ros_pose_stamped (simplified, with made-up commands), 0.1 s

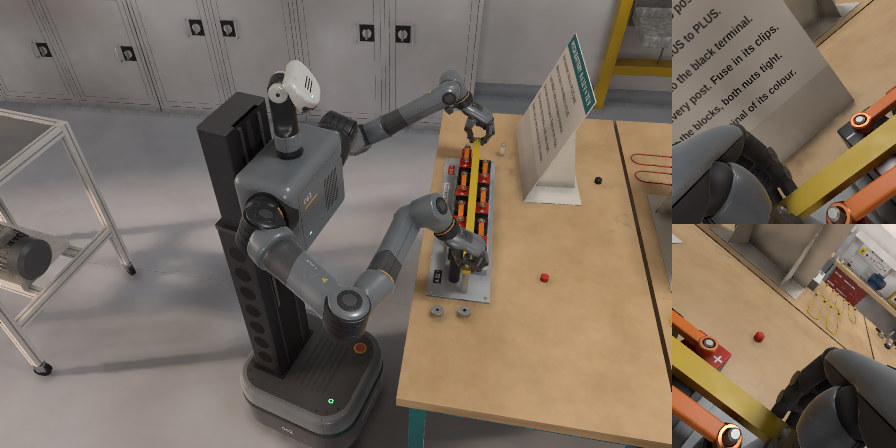R 509 72 115, 0 0 -100, 97 26 0, 16, tips 17 29 124, 25 62 125, 6 61 124, -14 43 56. L 371 620 115, 0 0 -100, -97 -25 0, 16, tips 16 -28 123, 25 -60 124, 6 -61 124, -14 -43 56. Base. Camera 731 -947 1229, -37 63 -68, 89 45 -7
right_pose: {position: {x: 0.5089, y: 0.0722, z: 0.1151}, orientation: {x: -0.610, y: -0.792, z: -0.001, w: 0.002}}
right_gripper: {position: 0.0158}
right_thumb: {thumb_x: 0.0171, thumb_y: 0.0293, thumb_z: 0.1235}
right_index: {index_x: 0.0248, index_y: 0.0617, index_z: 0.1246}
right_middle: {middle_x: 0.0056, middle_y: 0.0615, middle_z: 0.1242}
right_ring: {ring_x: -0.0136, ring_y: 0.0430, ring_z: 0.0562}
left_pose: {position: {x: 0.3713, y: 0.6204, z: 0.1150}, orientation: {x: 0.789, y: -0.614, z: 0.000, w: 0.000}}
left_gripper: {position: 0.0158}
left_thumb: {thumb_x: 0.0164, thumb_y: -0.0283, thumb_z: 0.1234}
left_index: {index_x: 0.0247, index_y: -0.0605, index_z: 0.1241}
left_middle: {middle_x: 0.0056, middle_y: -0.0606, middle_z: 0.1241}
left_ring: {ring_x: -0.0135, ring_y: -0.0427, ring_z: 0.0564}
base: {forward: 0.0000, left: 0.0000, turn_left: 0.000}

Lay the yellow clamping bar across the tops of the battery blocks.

right_pose: {position: {x: 0.5089, y: 0.0716, z: 0.1143}, orientation: {x: -0.611, y: -0.792, z: -0.001, w: 0.001}}
right_gripper: {position: 0.0010}
right_thumb: {thumb_x: 0.0191, thumb_y: 0.0453, thumb_z: 0.1185}
right_index: {index_x: 0.0238, index_y: 0.0537, index_z: 0.1216}
right_middle: {middle_x: 0.0056, middle_y: 0.0525, middle_z: 0.1202}
right_ring: {ring_x: -0.0135, ring_y: 0.0431, ring_z: 0.0563}
left_pose: {position: {x: 0.3712, y: 0.6208, z: 0.1146}, orientation: {x: 0.790, y: -0.613, z: -0.001, w: 0.000}}
left_gripper: {position: 0.0012}
left_thumb: {thumb_x: 0.0184, thumb_y: -0.0452, thumb_z: 0.1184}
left_index: {index_x: 0.0237, index_y: -0.0525, index_z: 0.1211}
left_middle: {middle_x: 0.0056, middle_y: -0.0515, middle_z: 0.1201}
left_ring: {ring_x: -0.0134, ring_y: -0.0428, ring_z: 0.0563}
